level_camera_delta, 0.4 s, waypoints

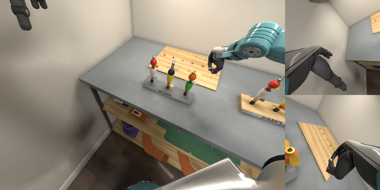R 304 347 435, 1 100 6, 6 -6 100, 2, tips 17 34 107, 18 56 108, 6 45 63. L -224 82 291, -14 99 -2, 27 2 -96, 96, tips 15 12 123, 21 -106 124, 4 -106 125. Base. Head -19 50. Camera 1328, 0 77 64, 100 0 0

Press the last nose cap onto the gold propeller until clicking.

R459459471500448500499t501504497i501495497m500500500 L500500500 B500500500 E501500
